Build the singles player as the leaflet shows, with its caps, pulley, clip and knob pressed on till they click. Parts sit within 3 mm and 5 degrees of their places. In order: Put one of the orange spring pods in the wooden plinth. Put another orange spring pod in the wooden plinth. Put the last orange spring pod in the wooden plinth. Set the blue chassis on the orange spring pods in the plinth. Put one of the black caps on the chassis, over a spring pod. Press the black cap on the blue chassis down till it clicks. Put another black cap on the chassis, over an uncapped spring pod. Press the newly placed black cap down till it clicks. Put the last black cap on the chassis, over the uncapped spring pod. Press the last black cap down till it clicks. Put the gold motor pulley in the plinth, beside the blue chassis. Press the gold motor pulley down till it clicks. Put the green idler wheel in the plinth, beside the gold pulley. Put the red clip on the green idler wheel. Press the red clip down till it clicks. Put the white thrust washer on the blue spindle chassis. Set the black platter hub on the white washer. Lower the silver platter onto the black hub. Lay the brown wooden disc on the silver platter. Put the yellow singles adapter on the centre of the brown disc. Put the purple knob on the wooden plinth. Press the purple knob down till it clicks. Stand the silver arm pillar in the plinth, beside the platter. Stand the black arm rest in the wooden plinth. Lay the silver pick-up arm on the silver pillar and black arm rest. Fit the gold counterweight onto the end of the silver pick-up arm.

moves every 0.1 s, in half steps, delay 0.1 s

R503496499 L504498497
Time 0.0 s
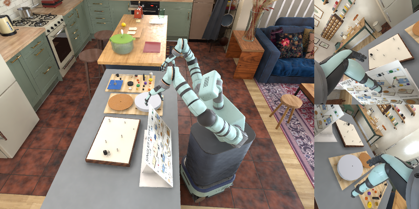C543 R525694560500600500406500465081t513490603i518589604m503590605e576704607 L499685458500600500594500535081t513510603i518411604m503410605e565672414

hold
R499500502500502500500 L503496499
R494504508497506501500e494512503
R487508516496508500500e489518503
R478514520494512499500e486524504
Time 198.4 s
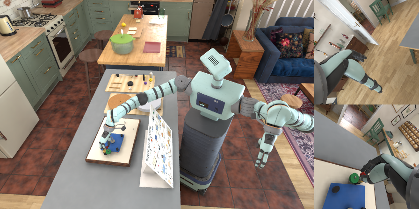C543 R428741417499600499441499419007t513528605i520547605m506549605e476715499 L610675361500600500536500593081t513510603i518411604m503410605e680668403

hold
hold
hold
R504508502
R504520500501500498500
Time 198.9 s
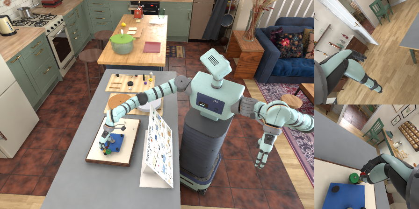C543 R428741417499600499441499419007t513528605i520547605m506549605e476715499 L609675361500600500536500593081t513510603i518411604m503410605e680668403

R504522500
R504518502
R504508502
hold
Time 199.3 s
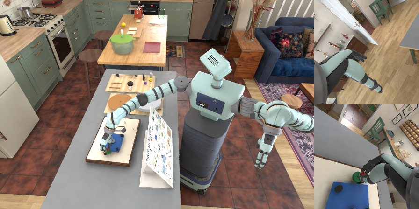C543 R429746417500600500441500419007t513528605i520547605m506549605e476717499 L609675361500600500536500593081t513510603i518411604m503410605e680668403

R501498503
hold
hold
hold
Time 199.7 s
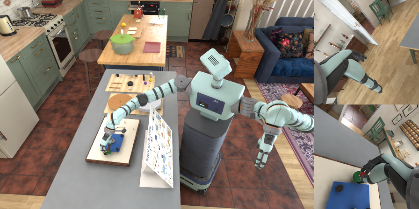C543 R428747417500600500441500419007t513528605i520547605m506549605e477718499 L609675361500600500536500593081t513510603i518411604m503410605e680668403

hold
R504496502
R504494500
hold
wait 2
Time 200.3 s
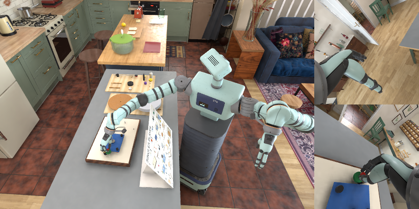C543 R429747416500600500441500419007t513528605i520547605m506549605e477717499 L609675361500600500536500593081t513510603i518411604m503410605e680668403

R501500503502500501500
R503504504
R504506502502500501500
R504506502504500502500
R503506504
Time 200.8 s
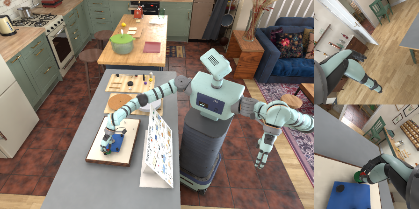C543 R429748417500600501441501419007t513528605i520547605m506549605e477718499 L609675361500600500536500593081t513510603i518411604m503410605e680668403

R501504503
hold
hold
hold
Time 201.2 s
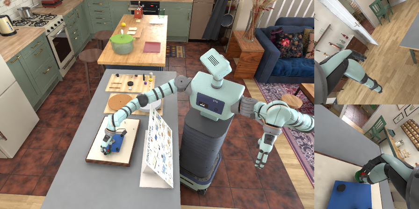C543 R429749417499600502441501419007t513528605i520547605m506549605e477718499 L609675361500600500536500593081t513510603i518411604m503410605e680668403

R504498502t501503499i499499499m500498499
Rt500501500i500501500m500499500
R501498503t500499500m500501500
Rt500498500i500502500m500502500
Rt500498500i500502500m500503500
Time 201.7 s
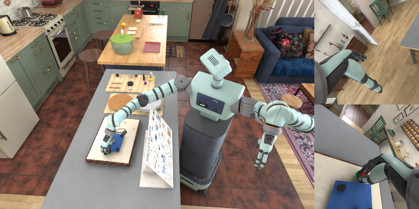C543 R429750417499600502441501419009t513527605i520548605m506549605e477718499 L609675361500600500536500593081t513510603i518411604m503410605e680668403

Rt500497500i500503500m500503500
Rt500497500i500506500m500504500
Rt500498499
hold
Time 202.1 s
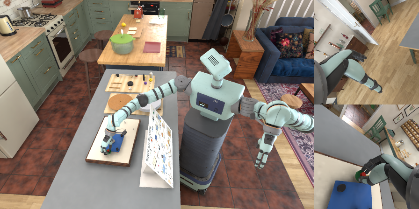C543 R429750417499600502441501419017t513523605i520553605m506554605e477718499 L609675361500600500536500593081t513510603i518411604m503410605e680668403

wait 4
Rt500501500
R504490502
R503480504
R501478503t500504500i500495500m500495500
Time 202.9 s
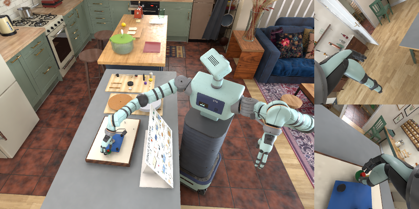C543 R429749417499600502441501419019t513523604i520555605m506555605e477718499 L609675361500600500536500593081t513510603i518411604m503410605e680668403

R501484503t500504500
Rt500504500i500495500m500495500
R504498502t500504500i500495500m500495500
R504500502t500504500i500495500m500495500
